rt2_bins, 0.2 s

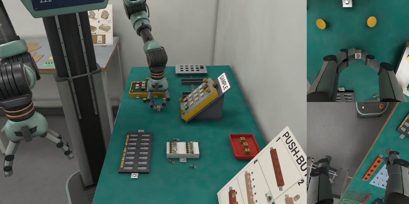R 476 -204 202, 0 0 -100, 0 100 0, 126, tips 0 -75 146, 12 74 147, -12 74 147. L 143 292 25, 0 0 -100, 53 85 0, 11, tips 0 15 146, 12 -12 147, -12 -12 147. Base. Camera 1049 -125 679, -77 34 -54, 42 91 -4

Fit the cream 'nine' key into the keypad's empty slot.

0 128 128 128 128 128 128 0 128 128 128 128 128 128 128 128 128 128 129 130 128 128 128 255 128 128 128 128 128 128 128 128 128 128 128 128
